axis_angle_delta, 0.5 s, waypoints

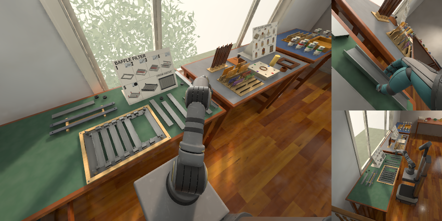R 435 -477 18, 0 0 -100, 5 -100 0, 30, tips 13 16 104, 18 58 106, 3 59 105. Base. Camera 7 118 652, 56 -33 -76, -51 -86 0

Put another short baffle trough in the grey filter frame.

position: 0.0 6.4 5.9; rotation: 0.48 0.81 0.35 0.4; gripper: 1.5; thumb: 0.1 1.1 -0.2; index: -0.1 -0.7 -0.2; middle: 0.0 -0.3 -0.1
base: 0.0 0.0 0.0
